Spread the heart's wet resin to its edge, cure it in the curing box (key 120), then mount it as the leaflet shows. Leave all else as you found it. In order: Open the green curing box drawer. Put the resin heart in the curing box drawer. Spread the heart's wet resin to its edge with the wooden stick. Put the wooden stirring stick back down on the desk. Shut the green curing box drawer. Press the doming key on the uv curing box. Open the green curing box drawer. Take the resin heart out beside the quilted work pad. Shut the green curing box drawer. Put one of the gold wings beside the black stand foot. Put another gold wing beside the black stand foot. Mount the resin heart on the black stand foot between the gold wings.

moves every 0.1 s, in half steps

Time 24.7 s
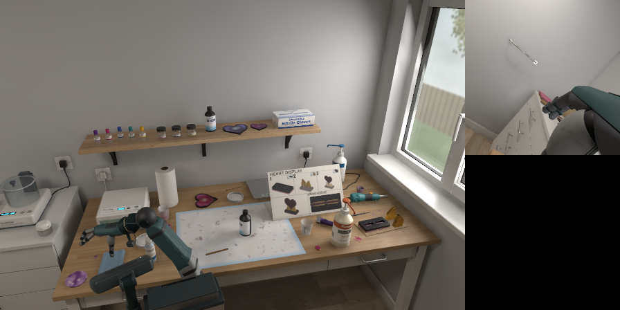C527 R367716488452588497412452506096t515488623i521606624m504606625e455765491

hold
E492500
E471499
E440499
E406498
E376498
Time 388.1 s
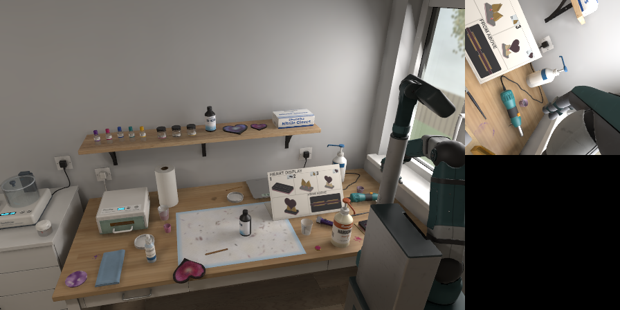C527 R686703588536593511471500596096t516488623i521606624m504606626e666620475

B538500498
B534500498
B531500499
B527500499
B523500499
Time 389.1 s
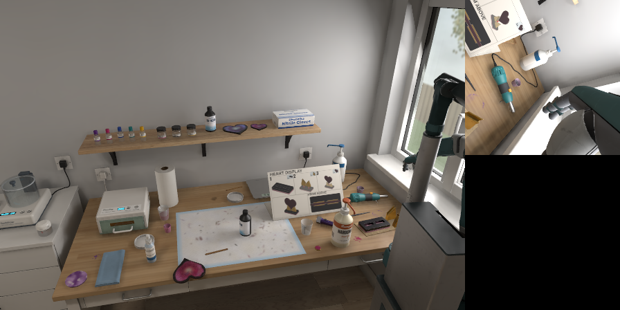C527 R712704589536593510472500596096t516488623i521606624m504606626e690620476

hold
B500500500
E508501
E527504
E554509
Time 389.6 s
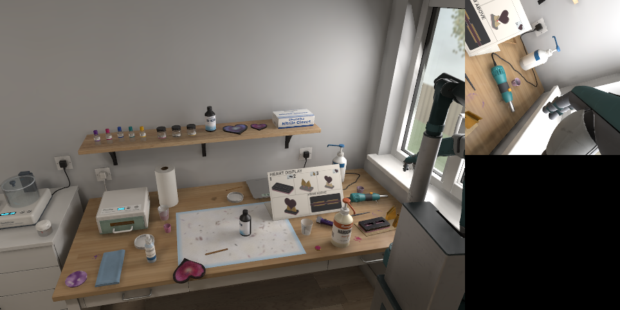C527 R712703589536593510472500596096t516488623i521606624m504606626e690620476

E585513
E614518
E638521
E657524
E669526
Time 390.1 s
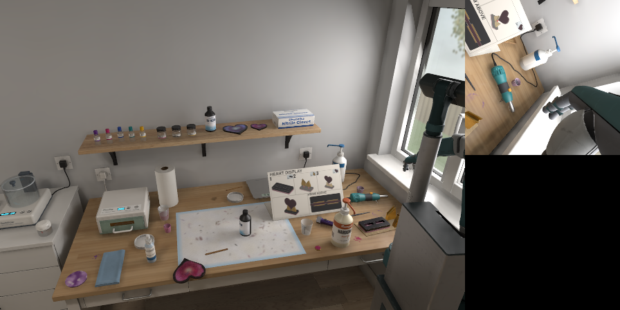C527 R712703589536593510472500596096t516488623i521606624m504606626e690620476

E674527
E672527
E661525
E644522
E621518
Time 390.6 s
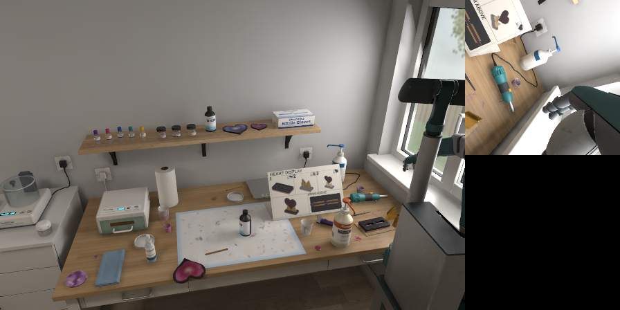C527 R712703589536593510472500596096t516488623i521606624m504606626e690620476

E593514
E560509
hold
hold
hold
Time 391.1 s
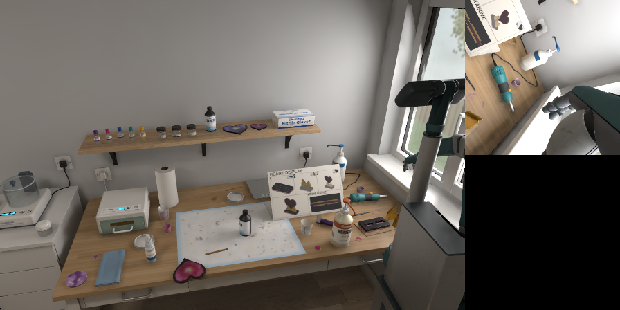C527 R712703589536593510472500596096t516488623i521606624m504606626e690620476

hold
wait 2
R500502500t499503501i500499501m500499500
R498516500i500497501m500497500
R496534499t500509501i500496501m500494500
R494560501500498500500t500504501i500492501m500496500
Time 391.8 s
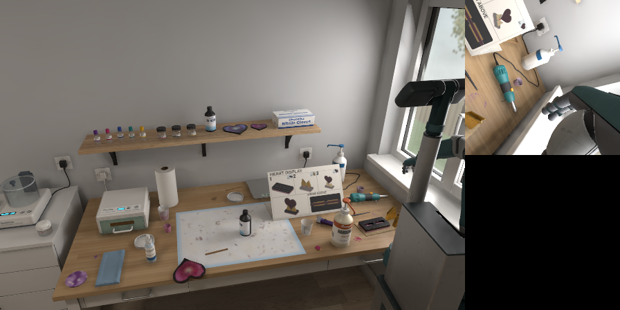C527 R711708589536593510472500596093t515494624i521602625m504602626e690621477

R492578501t500511500i500488500m500491500
R492592501t500510500i500489500m500489500
R492596501500498500500t500510500i500489500m500489500
R490598501t500511500i500489500m500488500
R490598501t500512500i500491500m500488500
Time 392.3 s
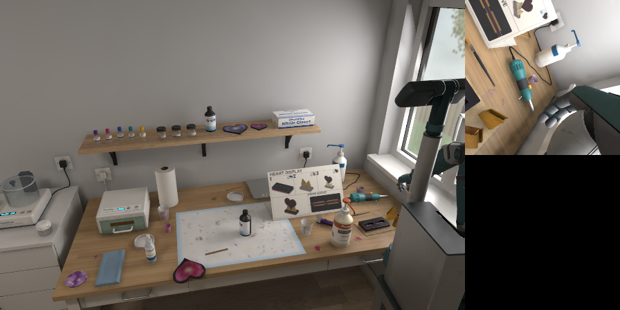C527 R709732589536593511470501595060t515509625i521583626m504586626e692626488

R490594501502498500500t500510500i500490500m500488500
R490586501t500509500i500491500m500488500
R492566501500498500500t500508500i500495500m500495500
R494544499t500503500i500496500m500495500
R496520499t500503500
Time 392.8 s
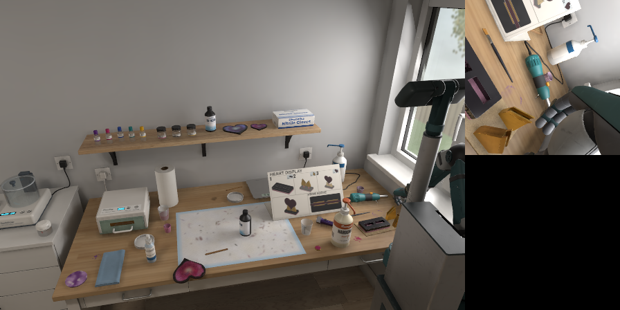C527 R707749589535593511469501595037t515520625i521573626m505573626e693634498

R498506500t500503499i500496499m500497499
Rt500501500i500499500m500499500
Rt500501500
R500502500
R498516500t500505499i500497499m500498499
R496534501t500501500i500499500m500499500
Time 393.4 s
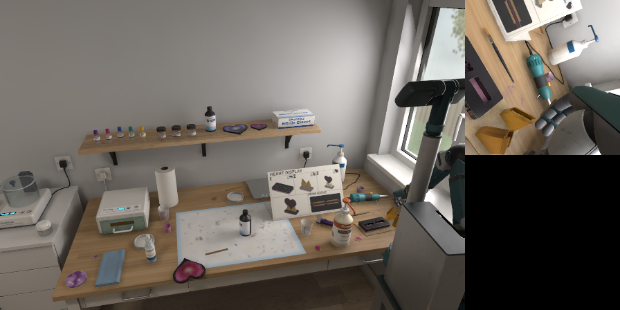C527 R707751590535593511469500595032t515523624i521571625m505571625e693635499

R496550501t500504499i500497499m500498499
R498560502t501507498i500495499m500497499
R498562500t500499500i500501500m499500500
R500558498t500501500i500500501m499500500
R500546498t500504500i500498500m500499500
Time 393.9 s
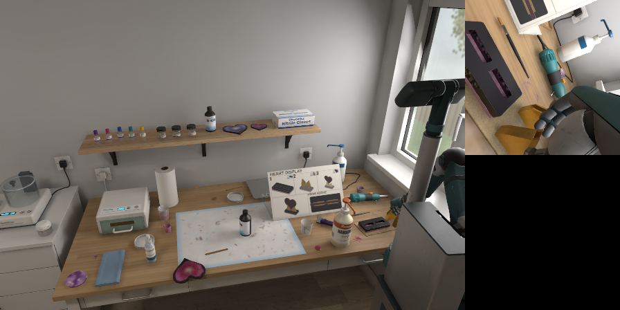C527 R707765590535593511469500595027t515527624i521569625m504569625e694643507

R500534498t500507499i500495499m500498500
R498518500t500497501i500501500m500500501
hold
hold
hold
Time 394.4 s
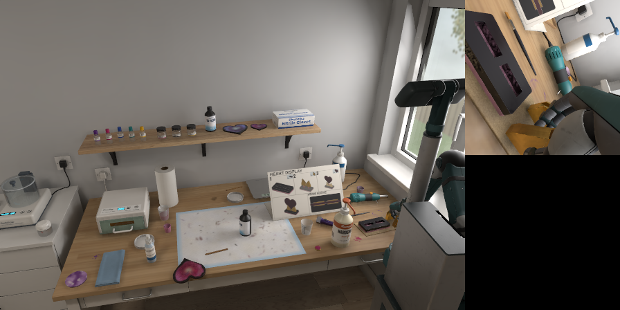C527 R707770590535593511469500595027t515526624i521568625m504568626e694646510

Rt500510500i500489500m500489500
Rt500506499i500497500m500497499
Rt500504500i500497500m500496500
Rt500501500i500498500m500498500
Rt501511497i500491498m500494499
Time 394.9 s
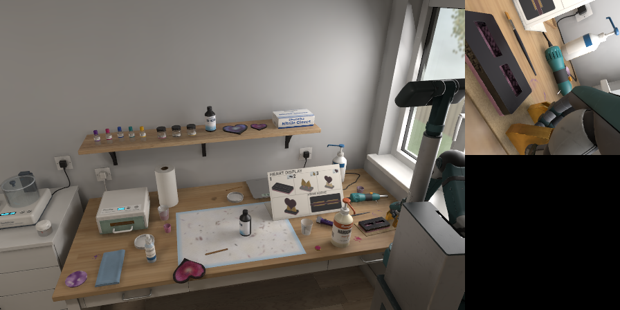C527 R707770590535593511469500595016t515531624i521563625m504562626e694646510

Rt502520493i500486495m501492497
Rt502525490i499484494m501491496
Rt502523491
Rt502524491i499484494m500491496
Rt502523491
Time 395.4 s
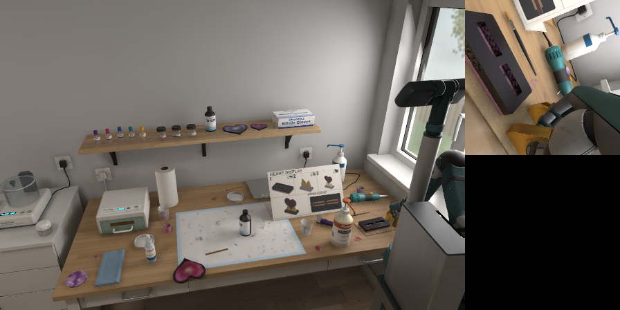C527 R707770590535593511469500595011t516534624i520560625m504560625e694646510

hold
hold
R500498500t502522492i499485495m500492497
Rt502521492i499486495
hold
R500498500t501520493i500486495m501493497
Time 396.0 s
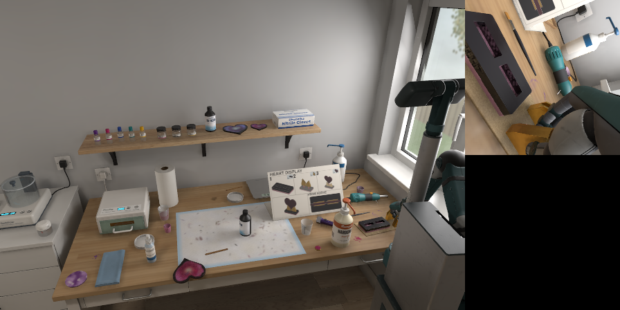C527 R707770590535593511469500595011t516534624i520560625m503560625e694646510

Rt501519493i500487495
R500496500t501518493
Ri500488495m500494497
R500496498
hold
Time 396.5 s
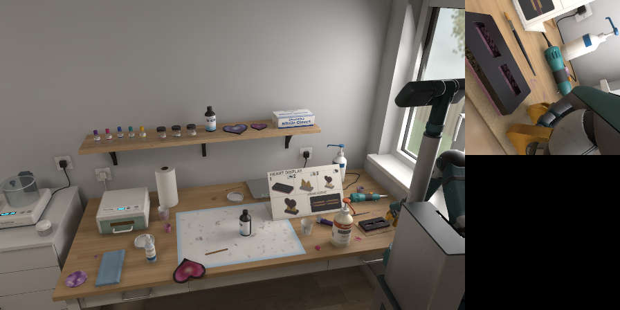C527 R707769590535593511469500595012t516534624i521560625m504560625e694645509

Rt501521492i499486495m501493497
R500498500t501522492m501492497
Ri499485495
hold
R500492500t502521492m500492496
